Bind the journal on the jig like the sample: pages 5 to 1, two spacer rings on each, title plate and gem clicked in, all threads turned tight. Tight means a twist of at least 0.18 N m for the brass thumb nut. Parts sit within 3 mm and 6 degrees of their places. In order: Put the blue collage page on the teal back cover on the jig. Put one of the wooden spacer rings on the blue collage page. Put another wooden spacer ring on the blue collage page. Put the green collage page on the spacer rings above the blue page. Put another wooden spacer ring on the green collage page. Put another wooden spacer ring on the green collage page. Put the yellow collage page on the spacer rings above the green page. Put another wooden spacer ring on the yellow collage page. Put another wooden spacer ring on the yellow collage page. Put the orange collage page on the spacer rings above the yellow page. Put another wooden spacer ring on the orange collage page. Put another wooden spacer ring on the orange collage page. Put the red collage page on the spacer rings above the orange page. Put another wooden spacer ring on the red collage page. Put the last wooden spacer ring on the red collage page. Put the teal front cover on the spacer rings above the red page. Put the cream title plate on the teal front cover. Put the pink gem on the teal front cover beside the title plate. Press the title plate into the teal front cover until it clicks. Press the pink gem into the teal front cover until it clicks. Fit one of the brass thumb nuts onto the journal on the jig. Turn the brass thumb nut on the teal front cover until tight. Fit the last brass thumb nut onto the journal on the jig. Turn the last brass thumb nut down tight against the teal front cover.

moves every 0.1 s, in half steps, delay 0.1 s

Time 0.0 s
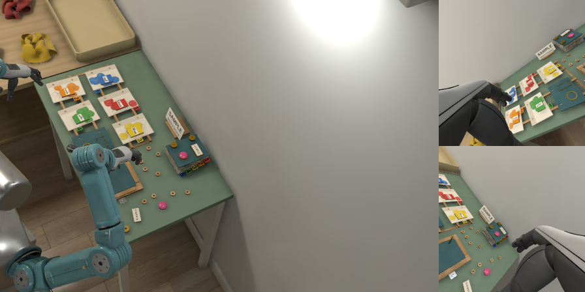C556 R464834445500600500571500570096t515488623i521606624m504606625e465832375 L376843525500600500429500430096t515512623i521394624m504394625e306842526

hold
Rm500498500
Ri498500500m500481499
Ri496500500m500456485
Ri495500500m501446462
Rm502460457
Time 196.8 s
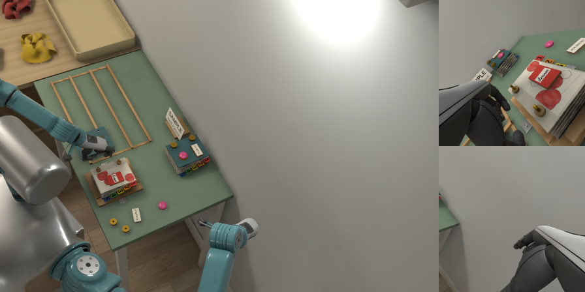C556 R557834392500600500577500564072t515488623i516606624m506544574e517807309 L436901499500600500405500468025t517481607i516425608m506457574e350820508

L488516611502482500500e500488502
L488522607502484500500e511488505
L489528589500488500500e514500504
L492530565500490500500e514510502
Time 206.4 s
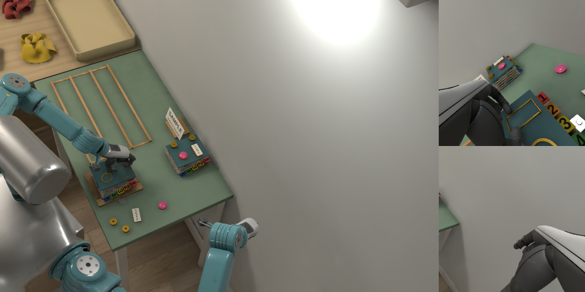C556 R557834392500600500577500564072t515488623i516606624m506544574e517807309 L459898486504599490412499453016t516475608i517434608m507455563e372827509

L500506500
L500514500
L500516500e506502499
L500512500t499496498i501506498
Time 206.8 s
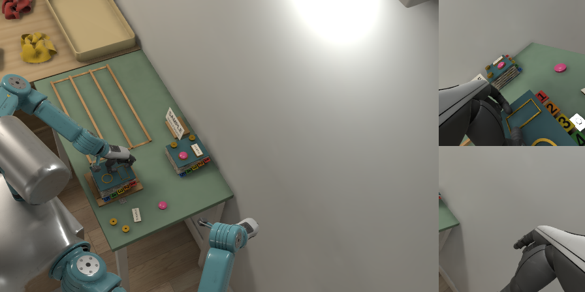C556 R557834392500600500577500564072t515488623i516606624m506544574e517807309 L459900486504599490412499453016t516475608i517434608m507455563e372828509

Lt500499499i501502499
L500502500t500501500i500499500
Lt500502500
Lt499503500i499498500
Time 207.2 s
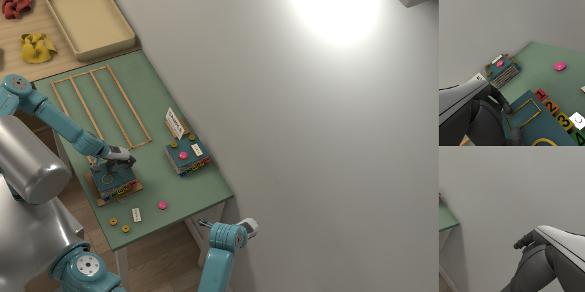C556 R557834392500600500577500564072t515488623i516606624m506544574e517807309 L459901486504599490412499453016t516476607i518434608m507455563e373828509

Lt500505500i499493500m500501504
Lt500502499m500500506
Lm500500506
Lm500500506
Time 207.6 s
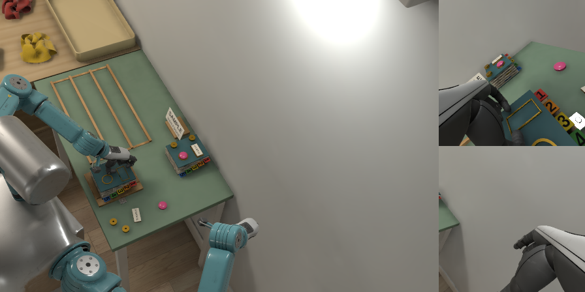C556 R557834392500600500577500564072t515488623i516606624m506544574e517807309 L459901486504599490412499453023t516480607i517427608m507456568e373828509

Lm500501505
hold
hold
L505482491502502500500t500498499i500502499
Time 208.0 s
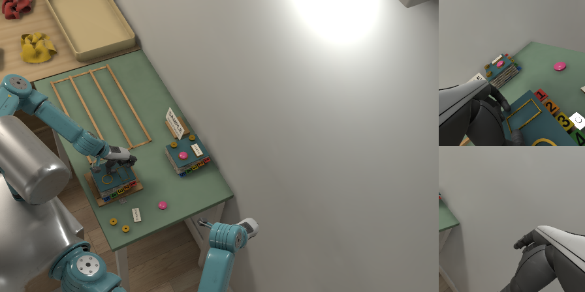C556 R557834392500600500577500564072t515488623i516606624m506544574e517807309 L459901486504599490412499453023t516479607i516427608m507457573e373828509

L511468475502504500500t501496499i501505498m500500499
L525476447504510501500t500498500i500502500m500500501
L538496420506514503500t500496499i500503499m500500499
L546512405508518503500t500501501i500499501m500500501e588524477
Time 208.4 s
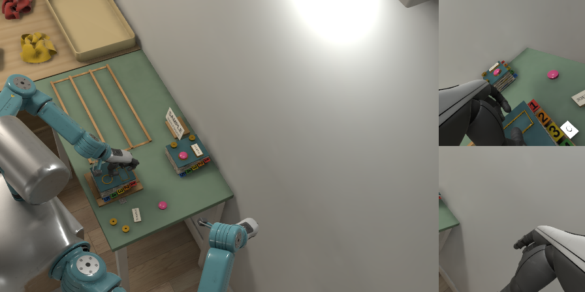C556 R557834392500600500577500564072t515488623i516606624m506544574e517807309 L462897478503600492410499457018t517477606i517430607m507457574e377827509

L547524403510518503500e593528467
L544536405508518501500e586536459
L541546413506516501500e575542453
L531554433506512501500e554540456
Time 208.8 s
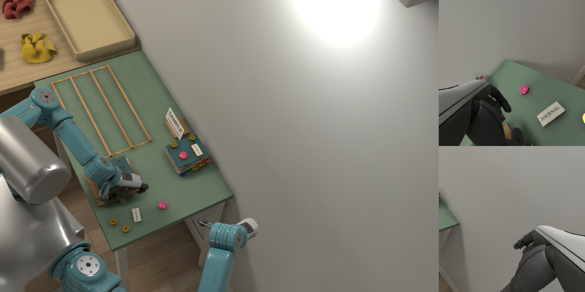C556 R557834392500600500577500564072t515488623i516606624m506544574e517807309 L472903458501600498405500469019t517477607i517429608m507457574e395834502

L520552456504508501500
L509532479
L501512494500502500500
hold
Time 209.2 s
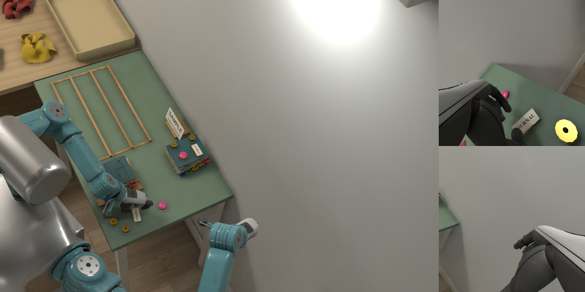C556 R557834392500600500577500564072t515488623i516606624m506544574e517807309 L475911450500600500404500474019t517477607i517429608m507457574e403841495

hold
hold
L502510496
L503522490
L501528490
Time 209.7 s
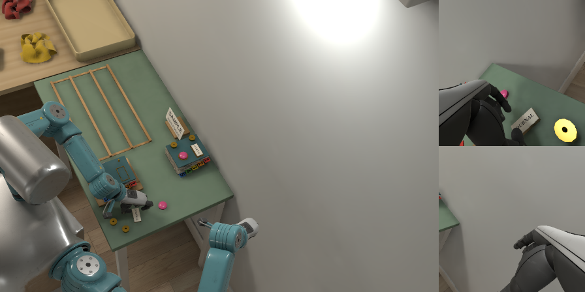C556 R557834392500600500577500564072t515488623i516606624m506544574e517807309 L476913450500600500403500474019t517477607i517429608m507457574e403841494

L501526494
L500522500
L500518500
L500512500
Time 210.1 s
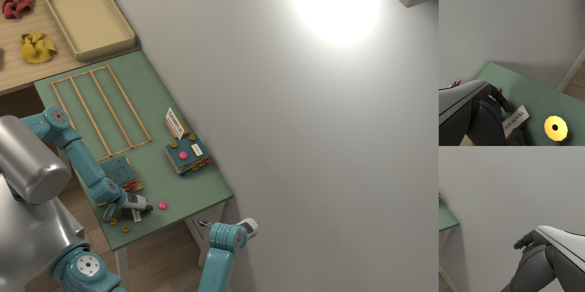C556 R557834392500600500577500564072t515488623i516606624m506544574e517807309 L476918449500600500403500474019t517477607i517429608m507457574e403844492

hold
hold
Lt500497500i500503500
Lt501495500i501505500
hold
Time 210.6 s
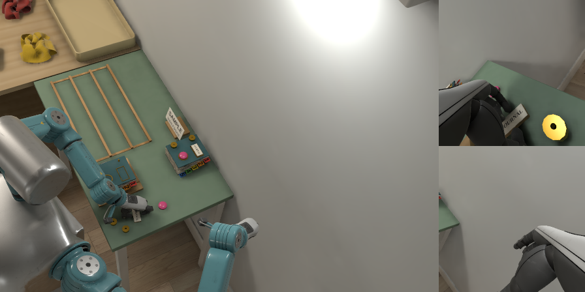C556 R557834392500600500577500564072t515488623i516606624m506544574e517807309 L476919449500600500403500474019t517477607i517430608m507457574e403845492

Li500505500
Lt500498499i500505500
Lt500502500i499500500
Lt499500499i500501499m500500499
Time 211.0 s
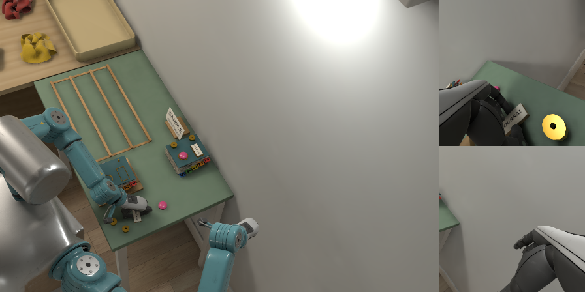C556 R557834392500600500577500564072t515488623i516606624m506544574e517807309 L476919449500600500403500474012t517473607i518436608m507457574e403845492

Lt500499499m500500497
Lt500497499i500503499
Lm500500497
Lm500500497
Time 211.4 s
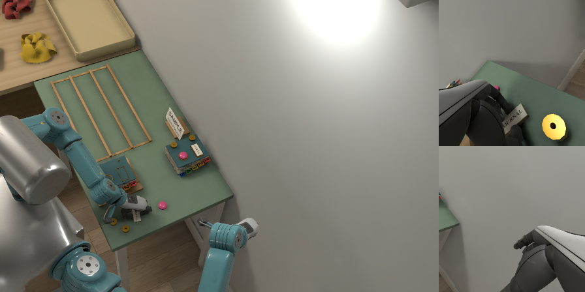C556 R557834392500600500577500564072t515488623i516606624m506544574e517807309 L476919449500600500403500474011t517473606i518436607m507457571e403845492

Lt500498499i500503499m500500497
Lm500500497
Lm500499498
L500494500
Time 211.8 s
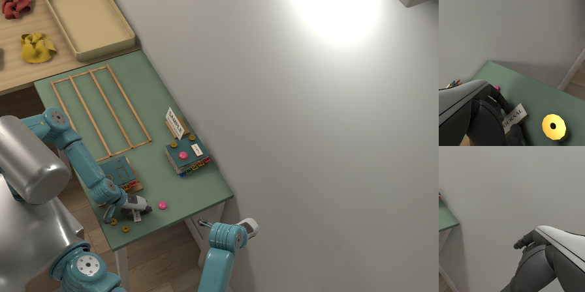C556 R557834392500600500577500564072t515488623i516606624m506544574e517807309 L476919449500600500403500474011t517472606i518436608m507457568e403845492

L500484500
L499468504e502480512
L497450508500498500500e499470520
L489436523500494500500e490462529
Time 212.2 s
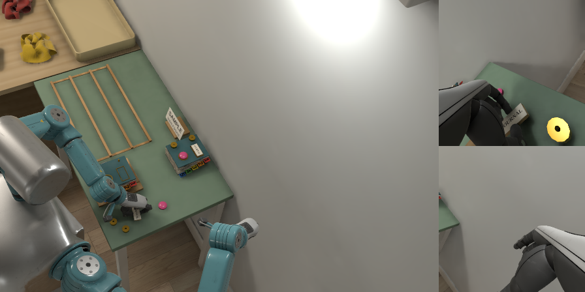C556 R557834392500600500577500564072t515488623i516606624m506544574e517807309 L476914449500600500404500474011t517472606i518436608m507456567e403843493

L481426540500492500500e475454537
L472430561500488500500e460452543
L466440574500486500500
L463456582500482500500
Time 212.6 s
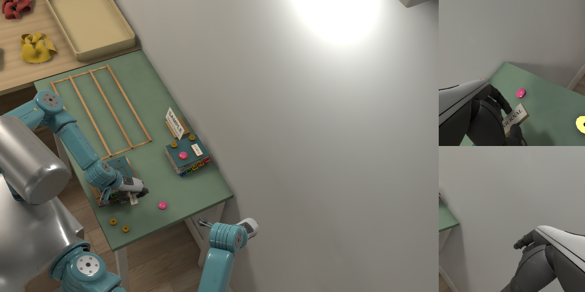C556 R557835392500600501577500564072t515488623i516606624m506544574e517807309 L471900459501600500406501467011t517472606i518436608m507456567e398834500

L461466586500482500500
L461480584500482502500e438470526
L464496578500484502500e445476519
L475510557500488500500
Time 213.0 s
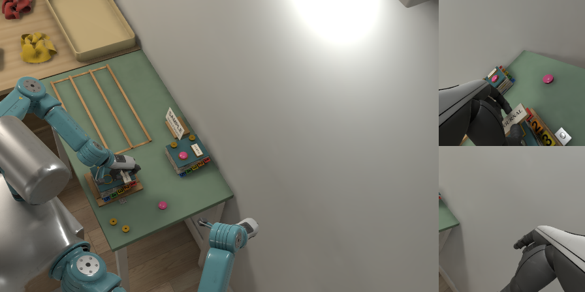C556 R557834392500600501577500564072t515488623i516606624m506544574e517807309 L463894476500600500411500455011t517472606i518436608m507456567e385828507

L486522528
L495520509
L500510502
hold
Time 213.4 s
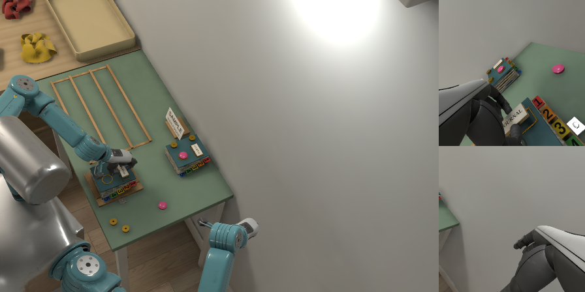C556 R557834392500600500577500564072t515488623i516606624m506544574e517807309 L460897482501600500412500452011t517472606i518436608m507456567e379827509

hold
hold
L498508498
L498516498498500500500
L498518500
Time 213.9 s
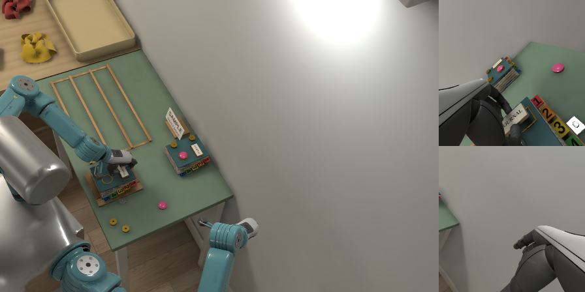C556 R557834392500600500577500564072t515488623i516606624m506544574e517807309 L460898482500600500412500452011t517472606i518436608m507456567e379828508

L500514500498500498500
L500510500
L500506500t500499500
L500504500i500501500
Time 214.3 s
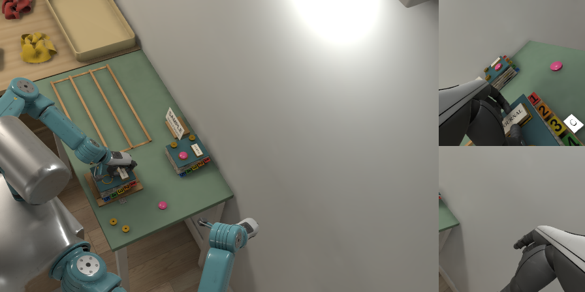C556 R557834392500600500577500564072t515488623i516606624m506544574e517807309 L460901482501600499412501452011t517472606i518436608m507456567e378830508

Lt500501500i500499500
Lt500502500
Lt500503500i500498500
Lt500503500i500497500
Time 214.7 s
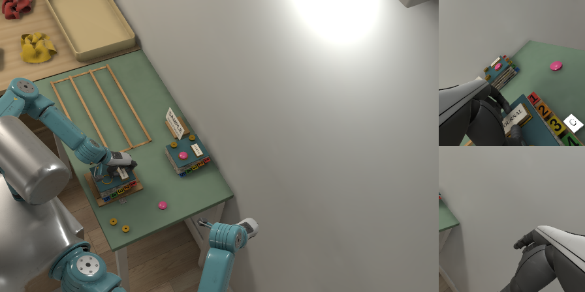C556 R557834392500600500577500564072t515488623i516606624m506544574e517807309 L460901482501600499412501452013t517473606i518435607m507456567e378830508

Lt499504500i499496500
hold
Lm500500501
Lt500499500i500499500m500500504
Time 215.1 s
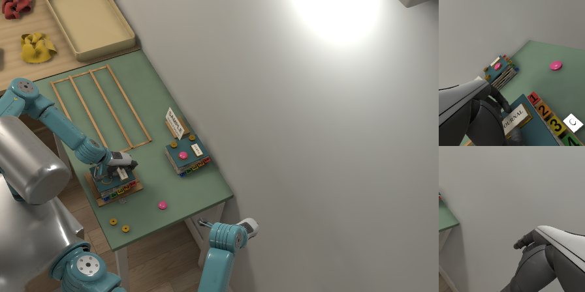C556 R557834392500600500577500564072t515488623i516606624m506544574e517807309 L460901482501600499412501452019t517477606i517431607m507456567e378830508

Lm500501505
Lm500500505
hold
Lm500500502
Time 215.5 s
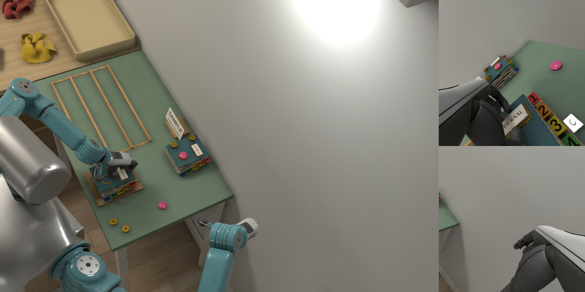C556 R557834392500600500577500564072t515488623i516606624m506544574e517807309 L460901482501600499412501452018t517476606i517430608m507456573e378830508

L502488500t500505500i500495500
L502470498
L517464492500504502500
L541476477500514502500i499499500e543484497
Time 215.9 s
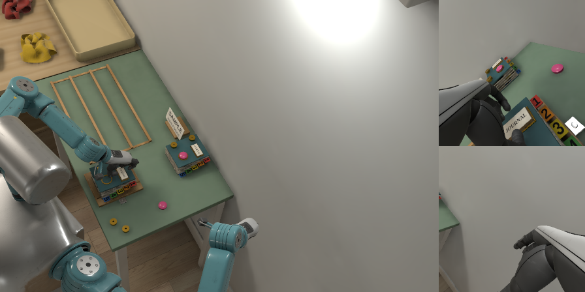C556 R557834392500600500577500564072t515488623i516606624m506544574e517807309 L461897482501600499412501452024t517480606i517426608m507457574e378829508

L567494466500522500500e566492488
L582512458502526500500e579504480
L588524455502526500500e584512470
L589530453500528500500e583514464
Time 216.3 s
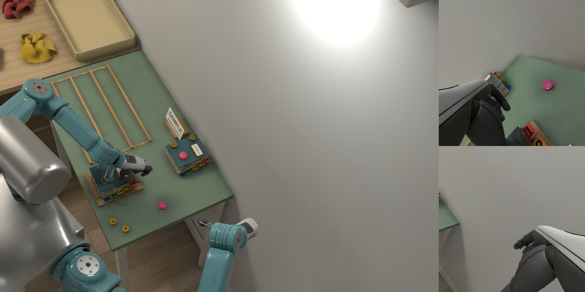C556 R557835392500600500577500564072t515488623i516606624m506544574e517807309 L475897474500600499406500466025t517481606i516426608m507457574e390827506

L586534455500528498500e578514458
L582542456502526498500
L571546463502522498500
L554548471500516500500
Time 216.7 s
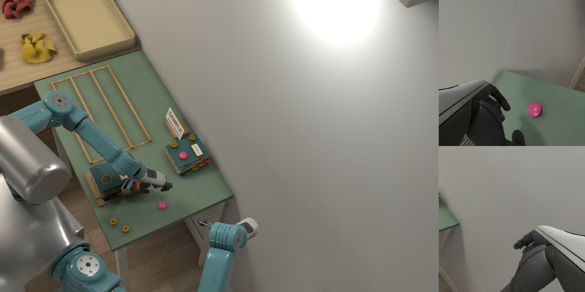C556 R557834392500600500577500564072t515488623i516606624m506544574e517807309 L493905465500600500401500485025t517481606i516425608m507457574e407830497

L532536484500510500500
L513518494
hold
hold
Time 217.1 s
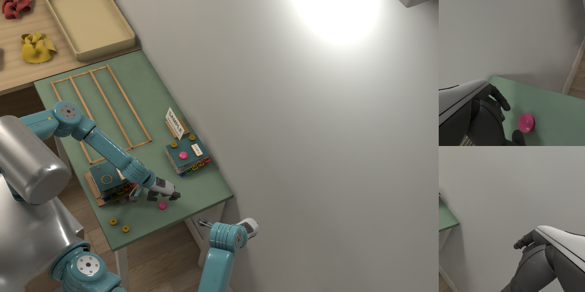C556 R557834392500600500577500564072t515488623i516606624m506544574e517807309 L499911462500600500400500491025t517481606i516425608m507457574e415834490

L501510494
L502520486
L502526488
L501526494
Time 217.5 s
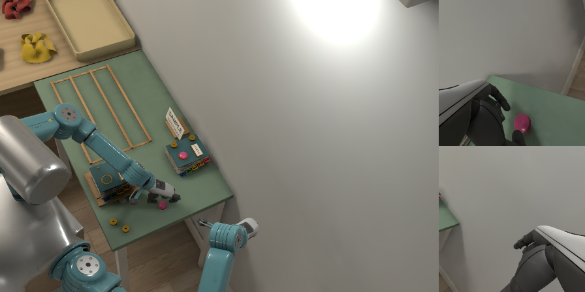C556 R557834392500600500577500564072t515488623i516606624m506544574e517807309 L499914460500600500400500491025t517481606i516425608m507457574e415836489

L500524500
L498522500
hold
L500504500
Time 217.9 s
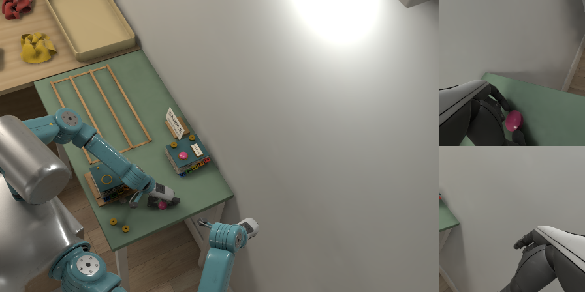C556 R557834392500600500577500564072t515488623i516606624m506544574e517807309 L499919460500600500400500491025t517481606i516425608m507457574e415839487

hold
Lt500495500i501505500
hold
Li500505500
Li500505500
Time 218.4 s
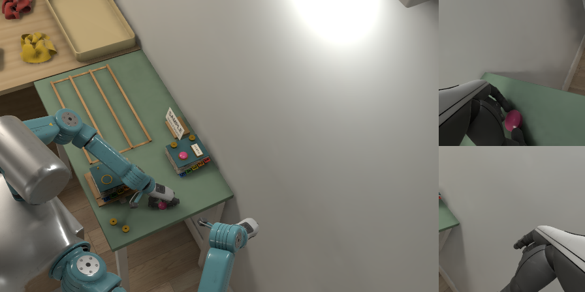C556 R557834392500600500577500564072t515488623i516606624m506544574e517807309 L499919460500600500400500491019t517477606i517430608m507457574e415839487

Lt500498500i500505500
Lt500502500i500501500
Lt500499499i500501499m500500499
Lt500498499i500502499m500500497
Lt501496499i501504499
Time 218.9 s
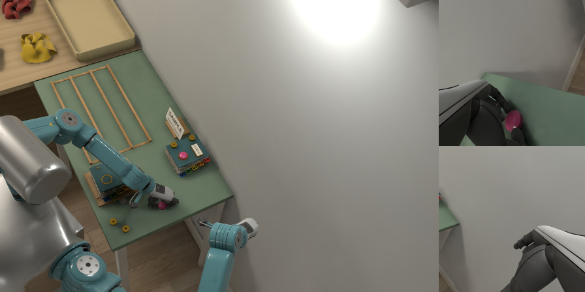C556 R557834392500600500577500564072t515488623i516606624m506544574e517807309 L499919460500600500400500491018t517477606i517433608m507457574e415839487

Lm500500497
Lt500497499m500500497
Lm500500497
Lm500500497
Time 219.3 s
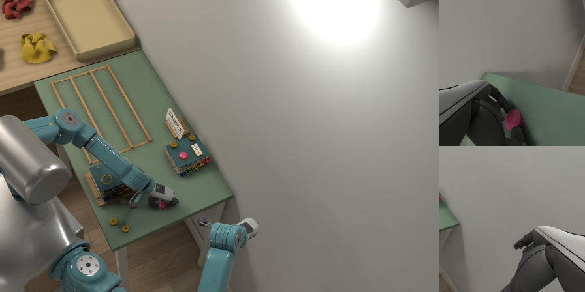C556 R557834392500600500577500564072t515488623i516606624m506544574e517807309 L499919460500600500400500491016t517475606i518433608m507456570e415839487

L500498500m500500497
L500490500
L498478500m500499498e500482512
L487460504500502500500e491470527
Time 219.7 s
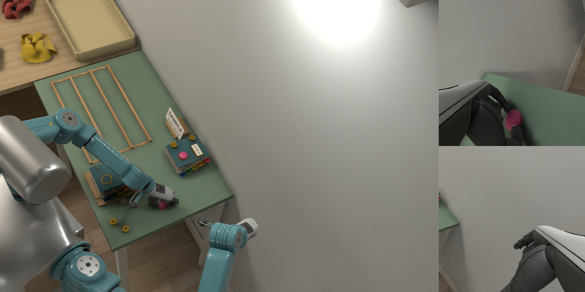C556 R557834392500600500577500564072t515488623i516606624m506544574e517807309 L499918460500600500400500491015t517475606i518433608m507456566e415839487

L472444511500504500500e475464541
L448438516500506500500e455460553
L427440521500508500500e438458561
L412448525500508500500e424460559
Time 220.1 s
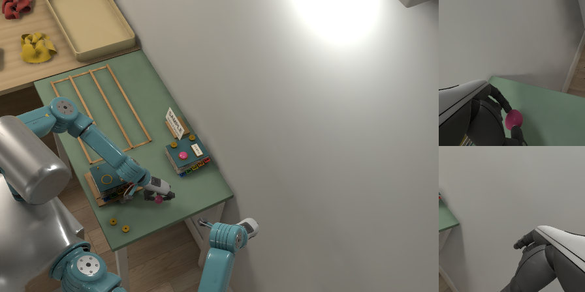C556 R557834392500600501577500564072t515488623i516606624m506544574e517807309 L493908462500600500400500494016t517475606i518433608m507455565e410832495

L408456527500508502500e417462554
L404464528500510502500e414464545
L402470528500510502500e406466540
L399476530498510502500e401468532
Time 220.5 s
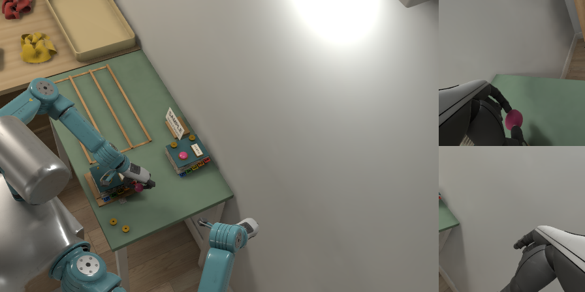C556 R557835392500600501577500564072t515488623i516606624m506544574e517807309 L474898467501600501400501500016t517475606i518433608m507455565e393824506

L401482530498510502500e400468524
L410492527500510500500e405474514
L423504522500508500500
L452518514
